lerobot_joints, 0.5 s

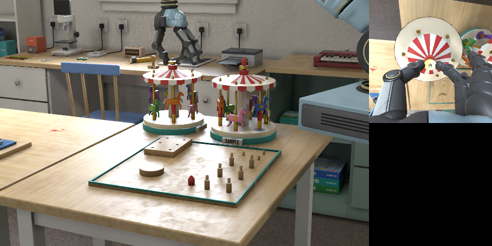R joints -5 46 -8 68 5 69 155, 875 1 254, -5 -2 -100, -92 -38 5, 24, tips 0 -26 175, 30 95 176, 0 22 178, -30 94 176. Torso joints 481. Base. Camera -646 1410 575, 70 -67 -26, -70 -72 -1
{"j1.pos": -4.6, "j2.pos": 46.2, "j3.pos": -7.8, "j4.pos": 67.8, "j5.pos": 4.9, "j6.pos": 69.0, "j7.pos": 154.7, "grip.pos": 16, "thumb_x.pos": 0.0, "thumb_y.pos": -25.5, "thumb_z.pos": 175.5, "index_x.pos": 30.3, "index_y.pos": 95.5, "index_z.pos": 175.9, "middle_x.pos": 0.0, "middle_y.pos": 21.8, "middle_z.pos": 177.7, "ring_x.pos": -30.3, "ring_y.pos": 94.3, "ring_z.pos": 175.9, "t1.pos": 481.3, "forward.pos": 0.0, "left.pos": 0.0, "turn_left.pos": 0.0}

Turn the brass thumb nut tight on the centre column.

{"j1.pos": -5.9, "j2.pos": 46.6, "j3.pos": -10.4, "j4.pos": 67.4, "j5.pos": 7.3, "j6.pos": 69.6, "j7.pos": 168.9, "grip.pos": 6, "thumb_x.pos": 0.0, "thumb_y.pos": -14.8, "thumb_z.pos": 172.1, "index_x.pos": 30.3, "index_y.pos": 95.0, "index_z.pos": 176.1, "middle_x.pos": 0.0, "middle_y.pos": 5.5, "middle_z.pos": 172.2, "ring_x.pos": -30.3, "ring_y.pos": 94.4, "ring_z.pos": 175.9, "t1.pos": 480.7, "forward.pos": -0.2, "left.pos": 0.0, "turn_left.pos": 0.0}
